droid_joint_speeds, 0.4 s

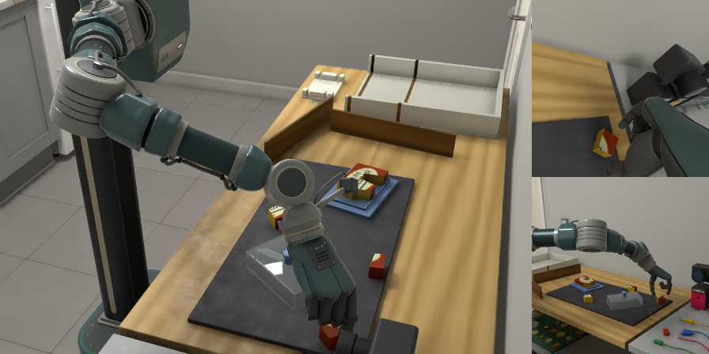R joints 100 65 -122 79 -119 51 -108, 609 -483 60, 0 1 -100, 76 -65 -1, 32, tips 15 15 124, 15 79 125, 6 43 74, -10 40 66, -21 39 59. Torso joints 661. Base. Camera 756 -1197 758, -28 80 -52, 94 33 0

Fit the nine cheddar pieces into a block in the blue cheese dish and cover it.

[-0.02, -0.01, 0.00, -0.02, 0.00, -0.02, 0.00, 0.68, 0.000, 0.003, 0.000, 0.000, -0.004, 0.000, 0.000, 0.000, 0.000, 0.000, 0.000, 0.000, 0.000, 0.000, 0.000, 0.000, 0.000, 0.000, 0.000]
